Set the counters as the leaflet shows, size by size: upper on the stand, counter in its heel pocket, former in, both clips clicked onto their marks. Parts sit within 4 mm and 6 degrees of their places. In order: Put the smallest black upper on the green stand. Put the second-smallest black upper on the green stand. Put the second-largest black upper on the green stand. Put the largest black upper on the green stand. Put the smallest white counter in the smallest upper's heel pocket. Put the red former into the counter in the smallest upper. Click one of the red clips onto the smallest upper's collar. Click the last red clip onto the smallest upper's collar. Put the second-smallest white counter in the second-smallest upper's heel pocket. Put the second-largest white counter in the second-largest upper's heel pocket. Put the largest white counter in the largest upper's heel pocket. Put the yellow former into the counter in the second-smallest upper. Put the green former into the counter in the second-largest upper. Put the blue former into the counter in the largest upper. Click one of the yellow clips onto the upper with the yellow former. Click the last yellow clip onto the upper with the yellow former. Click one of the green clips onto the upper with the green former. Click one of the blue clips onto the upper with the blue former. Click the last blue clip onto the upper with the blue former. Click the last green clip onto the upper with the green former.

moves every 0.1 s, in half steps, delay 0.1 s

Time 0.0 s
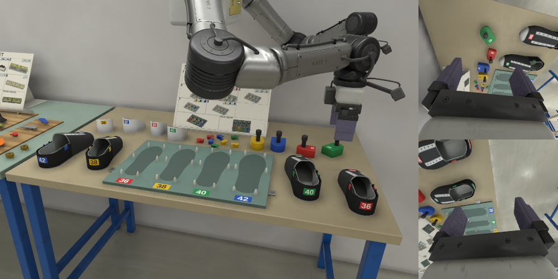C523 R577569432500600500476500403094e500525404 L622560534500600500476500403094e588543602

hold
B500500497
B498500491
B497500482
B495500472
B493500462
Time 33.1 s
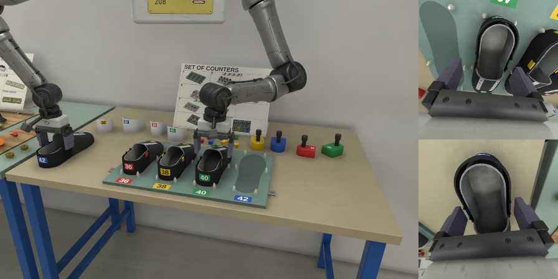C523 R364622516500600500403500524094e326504518 L507606483500600500403500524094e573557535

R502506499500500500460 L602466489
R500500500500500500460 L603472488
R500500500500500500460 L603476488
R500500500500500500490 L604478489
R500500500500500500490 L604480489
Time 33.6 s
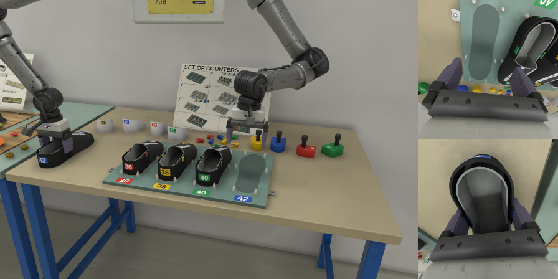C523 R364624515500600500403500523079e326505518 L531598481500600500403500524094e588548539

R501500502500500500490 L604482489
L604484489
R500500500 L604484489
R500498500 L602484489
R500490500 L586488489
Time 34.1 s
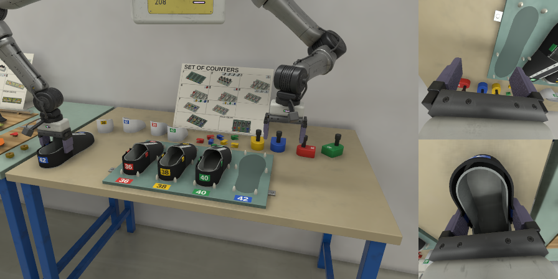C523 R364623515500600500403500523079e326505518 L561593479500600501403500524094e605532547

R498480501 L566492494
R497468500 L536494496
R499460498
R499462498
R498468501
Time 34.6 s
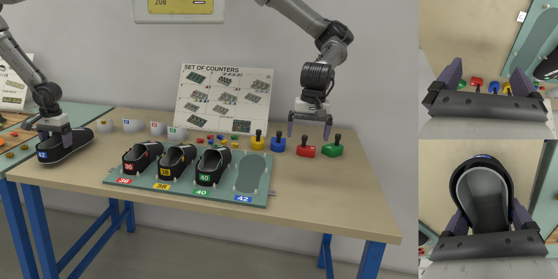C523 R364616515500600500403500523079e325497514 L573591477500600500403500524094e608528549

R500480500
hold
hold
hold
R522482492
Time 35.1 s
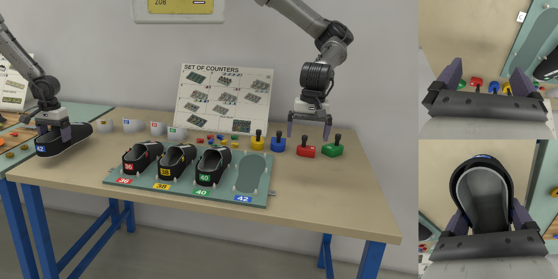C523 R364613515500600500403500523079e325495512 L573591477500600500403500524094e608528549

R546464479
R572460467
R588466461
R598472461
R601474461e514564517
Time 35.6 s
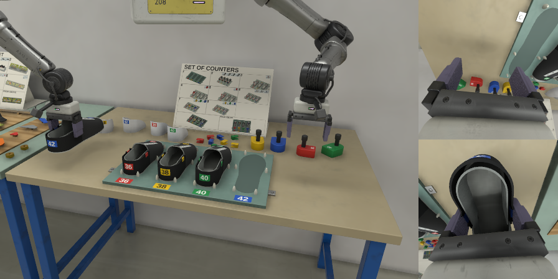C523 R383604508500600500403500523079e326500512 L573592477500600500403500524094e608528549

R601478461
R601480464
R602482465
R603482464
R603482464
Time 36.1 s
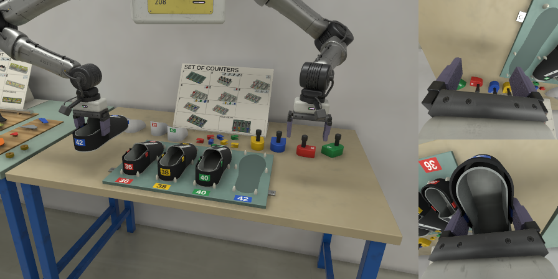C523 R407599499500600500403500523079e332518516 L573592477500600501403500524094e608528549

R603484467
R603486469
R603486469e594594477
R606486470e600584469
R606488470e606576467
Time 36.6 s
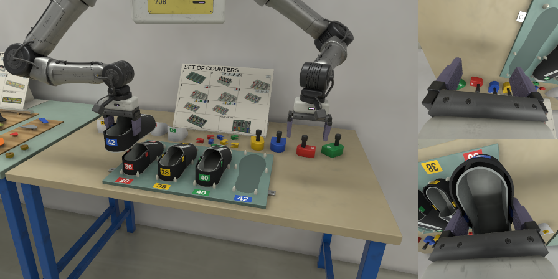C523 R437595490500600500403500523079e358550513 L573592477500600500403500524094e608528549

R606490472e609566470
R604490474499502498500e610556469
R605490475e612546467
R605492475e612536467
R608494478502500499500e613528469
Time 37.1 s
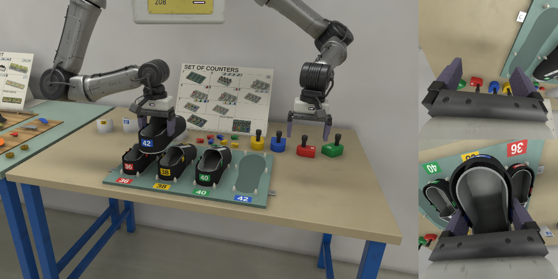C523 R462593484500600499403500524079e382562507 L573592477500600500403500524094e608528549

R608494478e610518471
R606496480
R608498481
R608502484
R609506485
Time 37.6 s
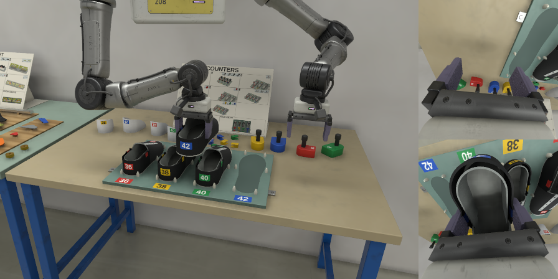C523 R493592479500600500403500524079e417567499 L573592477500600500403500524094e608528549

R607510487
R607516490e596482483
R604526492
R600536493
R585556498e575474489
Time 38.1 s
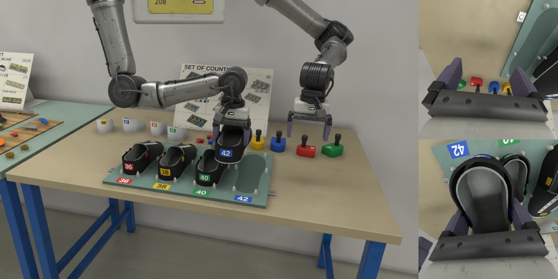C523 R521598477500600500403500524079e442562496 L573592477500600500403500524094e608528549

R569572501e555470471
R538574499e532476470
R514562498e514484477
R501538502e502494487
hold
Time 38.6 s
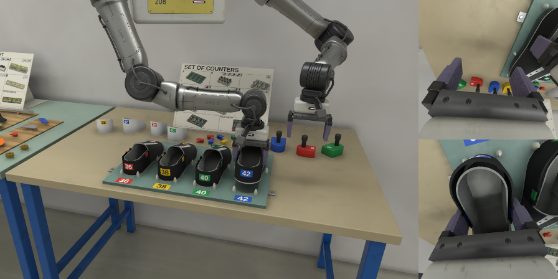C523 R531613477500600500403500524079e451557491 L573591477500600500403500524094e608528549

hold
R499500498
hold
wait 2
R500506500501502502500
R500514500503502503500
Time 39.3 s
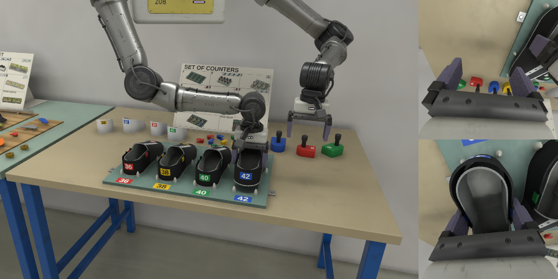C523 R531614477501600500403501524079e451557491 L573592477500600500403500524094e608528549

R501520502
R500522500e505496493
R498522501e502494487
R499518498e501494489
R500512500500500500500e502496496
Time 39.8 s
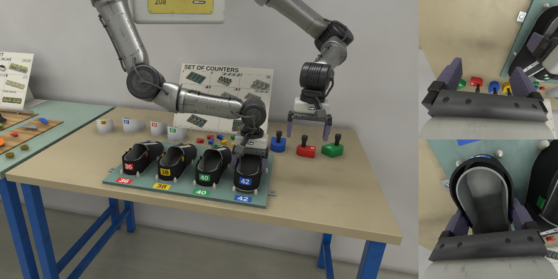C523 R531619477499600500403499525079e452556490 L573592477500600500403500524094e608528549

hold
hold
hold
R500500500500500500515
hold
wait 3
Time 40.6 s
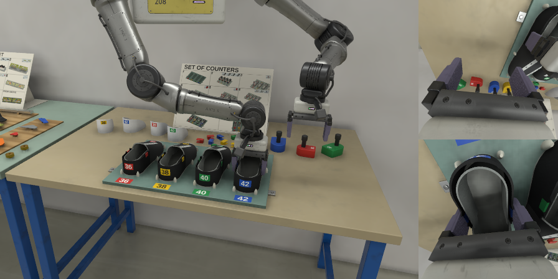C523 R531621477500600500403500525082e453555490 L573592477500600500403500524094e608528549

R500500500
hold
hold
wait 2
R500478500
R500458500
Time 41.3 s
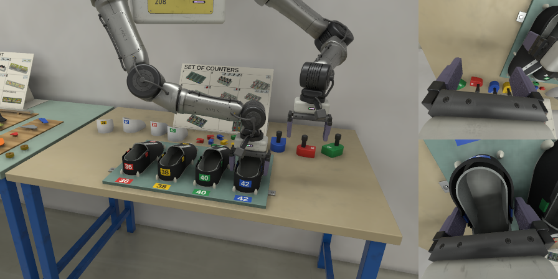C523 R531620477499600500403499525094e453555490 L573592477500600500403500524094e608528549

R499450498
R500460500
R500476500
hold
hold
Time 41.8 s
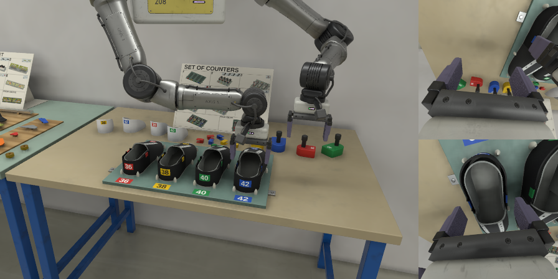C523 R531611477500600500403499525094e450555488 L573592477500600500403500524094e608528549

hold
R500498500
R500490500e502488496 L500490500e502488499
R500474500e502472496 L500474500e502472499
R500458500e502460499 L502458499e502458499
R500450500e500456500 L500450500e503452500
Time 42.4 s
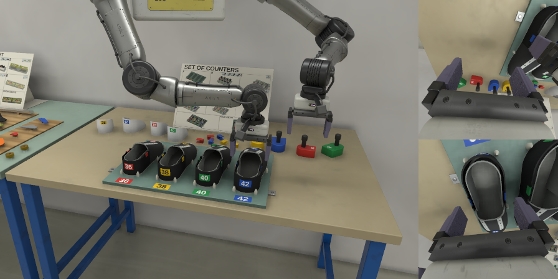C523 R531605477499600500403499525094e450551487 L573586477500600500403500524094e608523549

R500448500e500456500 L500448500e503452500
R500450500e502456499 L500450500e503454500
R500458500e502456499 L500456500e500458500
R500470500e501456502 L500470500e497462500
R500486500e503472503 L500486500e497478500
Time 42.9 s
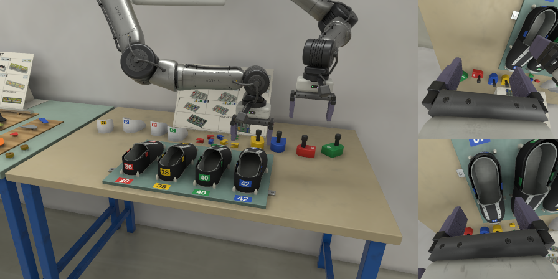C523 R531594477499600500403499525094e450539487 L573574477500600500403500524094e608511549

hold
hold
hold
R500498500
hold
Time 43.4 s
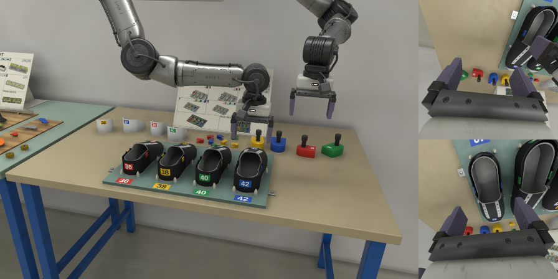C523 R531593477499600500403499525094e451538487 L573574477500600500403500524094e608510549

B500500492
B500500479
L499500498 B500500464
B500500450
B500501439
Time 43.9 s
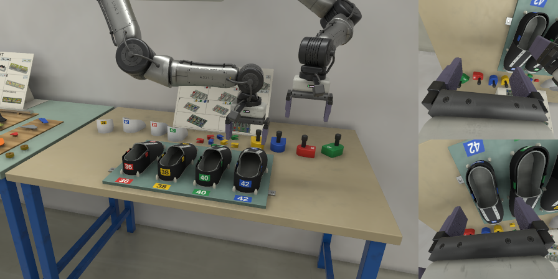C523 R524593471500600500406499534094e445538489 L565574468500600500406500533094e607510536

B500501431
B501500426
B500500426
B500500428
B500500434
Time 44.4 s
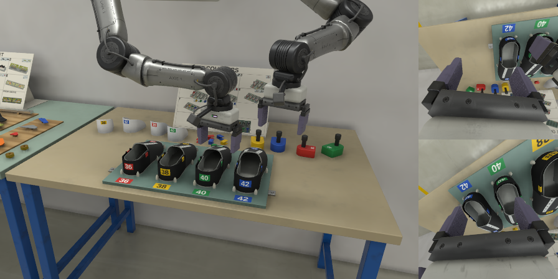C523 R501593460500600501418499557094e430538498 L541574446500600501417500556094e599510501

B500501442
B500501454
B500500468
B500500483
hold
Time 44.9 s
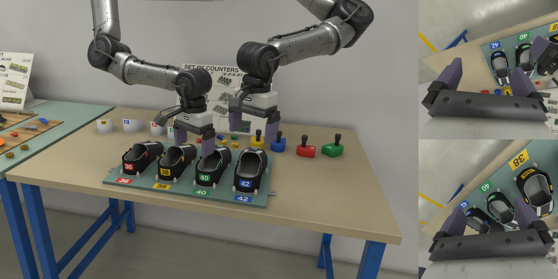C523 R487593457500600501427499569094e422538505 L524574437500600501427500568094e590510482

hold
hold
hold
hold
hold
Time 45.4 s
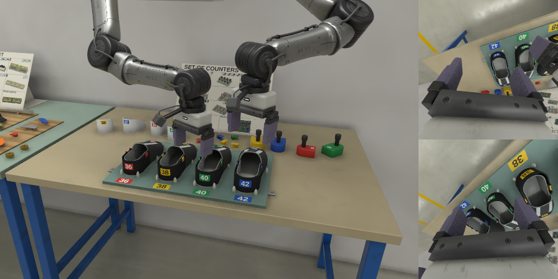C523 R488593457500600501427499569094e423538505 L525574437500600500427500568094e590510482

R488500532500494500460 L518504527500508500460
R477500565500486500460 L538510557500516500460
R467502594500480500460 L556516581500524500460
R464502602500474500500 L560516585500530500460
R460502603500468500460e427522547 L562514587500538500460
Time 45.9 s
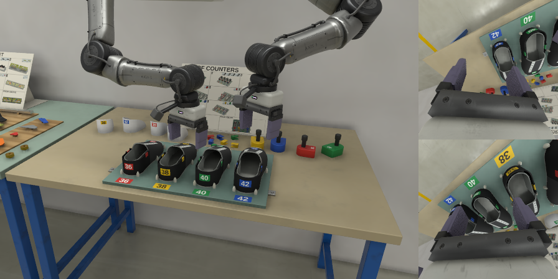C523 R481593473500600500419500558081e411544514 L534577451500600500439500579071e600502490

R459502606501460502460e428514539 L563516591500548500467
R461502605501452502460e429506534 L563516588500558500500
R461502605502444499462e432502532 L562516587500566500500
R461502605502436499500e433496523 L559516584501570502500
R461502605501432502500e436492515 L555516582503572500500
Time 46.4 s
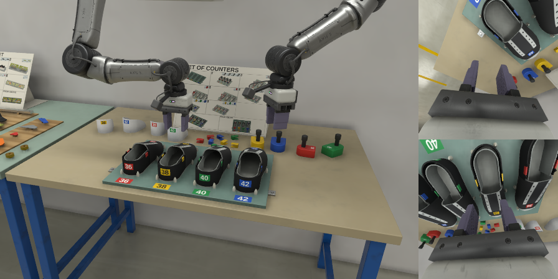C523 R472593498500600500403500523041e396546522 L549581472500600500482500598038e609488498

R461502602500428500500e444488509 L554516575500574500500
R461504602500424500500e447486506 L551516572500574500500
R461504602501424502500e454484502 L550516573500574500500
R461504602501426502500e462486501 L551516575500574500500
R461506602500428500500e466488503 L557518578500574500500
